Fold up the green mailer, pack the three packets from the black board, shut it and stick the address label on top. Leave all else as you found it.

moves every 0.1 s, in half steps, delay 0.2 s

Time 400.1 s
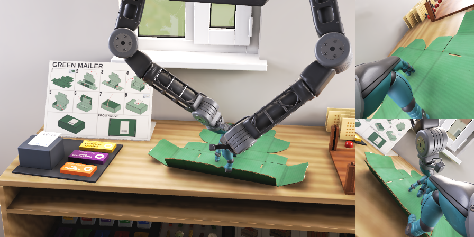C523 R540702639498596526494473596030t516516607i516578608m506544574r490540566e610601611 L547715681502600502427503432096t515514621i524394624m506393625r490460566e457612678

hold
hold
Lm503513503
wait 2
R503508500501500499500
R502498486499500499500
R521472490494512500500e519476474
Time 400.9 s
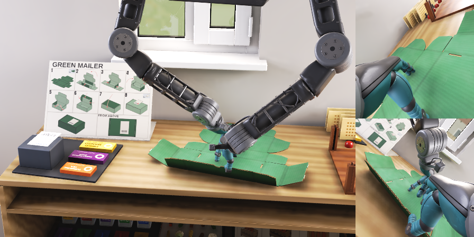C523 R540702639498596526494473596030t516516607i516578608m506544574r490540566e610601611 L547715681502600502427503432096t515514621i524394624m506394625r490460566e457612678

R547448500487526502500t500499501
R580456529480540503500t501498501 Lm502512503
R602476555475550503500
R602490575473550505500t501499500 Lm502511503
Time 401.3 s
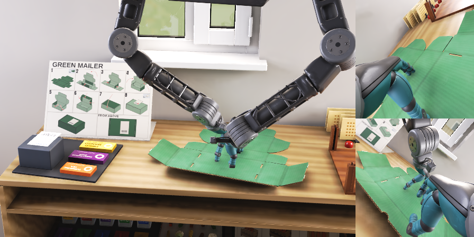C523 R545696638500598521503479598028t514518606i516578608m506544574r490540566e615596606 L547715681502600502427503432096t516514621i524394624m507394625r490460566e457612678

R590498588475544509500
R578508604479538510500e533504523
R568514612482532510500e524518536
R564516616483530512500e518526542
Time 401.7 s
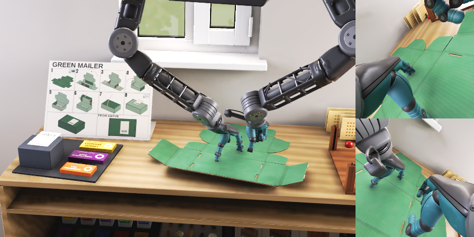C523 R565693653499600501538499592030t516516607i516578608m506544574r490540566e626590605 L547715681502600502427503432096t515515621i524394624m507394625r490460566e457612678

R562516614482528513500e512532548
R561516616482528513500e507536554 Lm502510503
R561516616482530513500e502538562
R562520614480530512500e499540571
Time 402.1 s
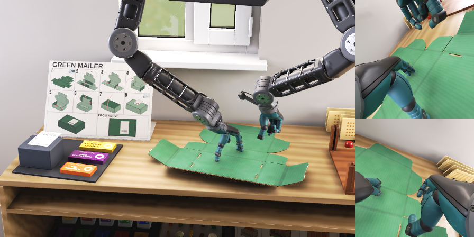C523 R579696678488599489558516580030t516516607i516578608m506544574r490540566e630596614 L547715681502600502427503432096t515514621i524394624m507394625r490460566e457612678

R555524616483528512500e491544579
R534536615489518509500e477548588
R513544606494508503500e465544589
R503530564
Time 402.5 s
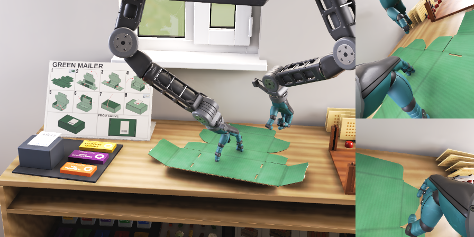C523 R590700700477595481570530565030t516516607i516578608m506544574r490540566e630604629 L547715681502600502427503432096t515514621i524394624m506394625r490460566e457612678

R502510518 Lm502509503
R503502494500500500500
hold
hold
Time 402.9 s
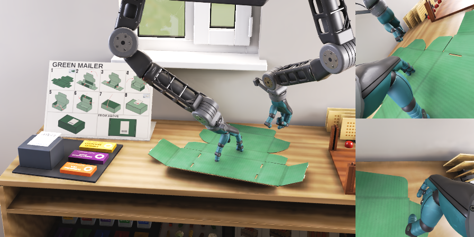C523 R593707718474594478573534559030t516516607i516578608m506544574r490540566e625610641 L547715681502600502426503432096t515514621i524394624m506394625r490460566e457612678

hold
hold
hold
hold
Lm502508503
hold
hold
hold
hold
hold
hold
hold
Lm502507503
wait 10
Lm503507503
hold
hold
hold
hold
Lm502506503
hold
hold
hold
hold
hold
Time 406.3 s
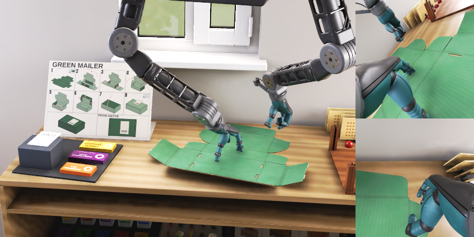C523 R593707718473594478573534559030t516516607i516578608m506544574r490540566e625610641 L547715681502600502427503432096t515514621i524394624m506394625r490460566e457612678

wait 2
R499528501
R496554502
R494544500 Lm503506502
R501522499
R504514498
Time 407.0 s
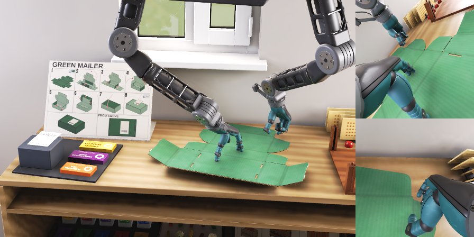C523 R592714719473594478573535559030t516516607i516578608m506544574r490540566e622612643 L547715681502600502426503432096t515514621i524394624m506394625r490460566e457612678

R501512499
hold
R498504496
hold
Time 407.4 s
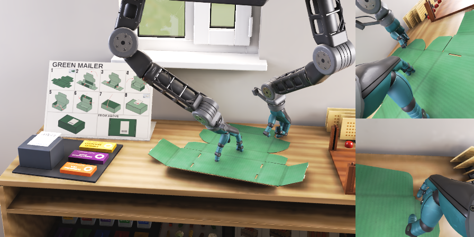C523 R593716719473594479573534559030t516516607i516577607m506544574r490540566e621613645 L547715681502600502427503432096t515514621i524394624m506394625r490460566e457612678

Ri499502501
Ri499503501
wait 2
Ri499503502
hold
R497504494i499504502
R494504492 Lm503506503
R490504488
R485506483
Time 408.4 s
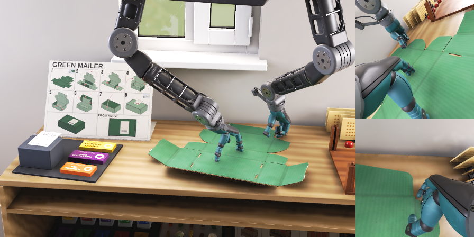C523 R592716719474594479573533559030t516516607i516577607m506544574r490540566e621613644 L547715681502600502427503432096t515514621i524394624m506394625r490460566e457612678

R484506482
R483506481
R483506481i500499501
R483506481
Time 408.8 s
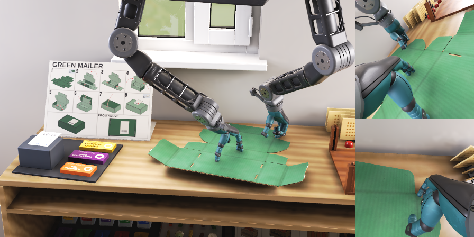C523 R590716717474594480573533560032t516516607i515581608m506544574r490540566e620613643 L547715681502600502427503432096t515514621i524394624m506394625r490460566e457612678

R487504482i500494501
R488498483i501492501
R490490485i501489500
R491474483i501486499
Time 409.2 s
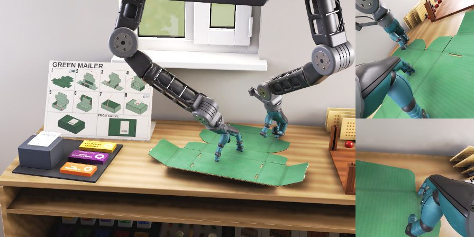C523 R589716717474595480573533560034t516516607i515586608m506544574r490540566e619613642 L547715681502600502427503432096t515514621i524394624m506394625r490460566e457612678

R490456479i501484497e521488478
R488448472i502483497 Lm502505503
R484448462i502482496
R481450457i502482496 Lm502504503
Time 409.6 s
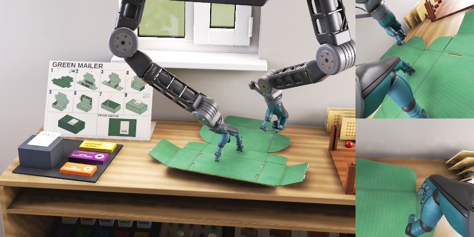C523 R589707716474594480573533560034t516516607i515586609m506544574r490540566e622611640 L547715681502600502427503432096t515514621i524394624m507394625r490460566e457612678

R479452452i502481495
R478466457i502482496
R479488469
hold
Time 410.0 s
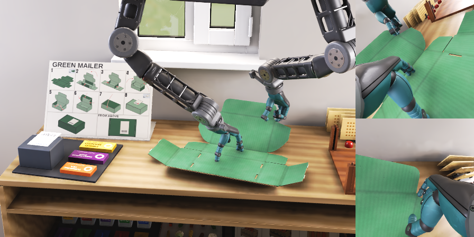C523 R588695711475595480573532560030t516516607i516578606m506544574r490540566e626608633 L547715681503600502426503432096t515515621i524394624m506394626r490460566e457612678

Lm503503502
Ri501491501
hold
Ri500493502
Ri500493502
R483510483i500494502
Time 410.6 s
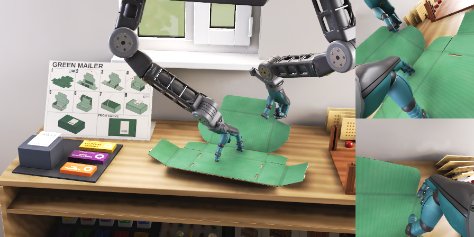C523 R588694710475595480574532559028t516516607i517574605m506544574r490540566e627607631 L547715681503600502426503432096t515515621i524394624m506394625r490460566e457612678

R496514499 Lm503502502
R515518517496498504500i500494501
R529512522493484507500i500495501e532498530
R537504522492468512500i500499500e553486534
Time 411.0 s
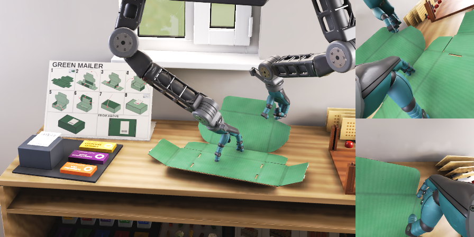C523 R589694711474594480573533559029t516516607i516575607m506544574r490540566e627607632 L547715681502600502427503432096t515514621i524394624m506394625r490460566e457612678

R541502517489456514500i499506500
R534504510488454516500i499507499
R523504505492470512500
R510502501497488506500
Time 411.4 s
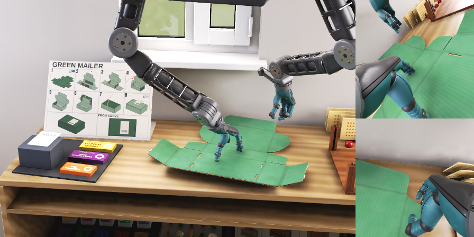C523 R595696715473591468557542571027t516516607i517572608m506544574r490540566e636605639 L547715681502600501427503432096t515513622i524394624m506393625r490460566e457612678

R500500497i500501500
Lm503504502
hold
hold
